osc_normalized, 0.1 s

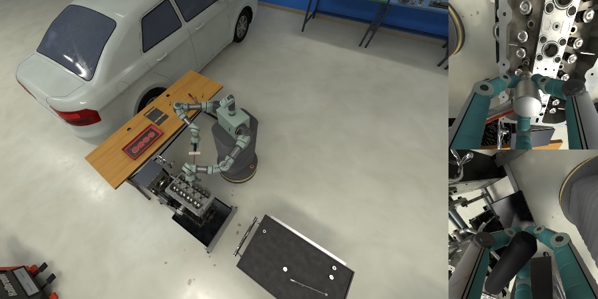R 414 -128 922, 23 -1 -97, -78 60 -19, 5, tips 0 -11 147, 9 5 147, -8 6 146. L 655 198 981, 15 6 -99, 59 80 14, 15, tips 0 21 146, 12 -5 146, -11 -6 145. Base. Camera 682 889 2515, -25 -43 -87, -78 62 -9

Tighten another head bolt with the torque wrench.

[0.000, 0.000, 0.000, 0.000, 0.000, 0.000, 1.00, 0.000, 0.000, 0.000, 0.000, 0.000, 0.000, 0.000, 0.000, 0.000, 0.000, 0.000, 0.000, 0.000, 0.000, 0.000, 0.62, 0.000, 0.000, 0.000, 0.000, 0.000, 0.000, 0.000, 0.000, 0.000, 0.000, 0.000, 0.000]
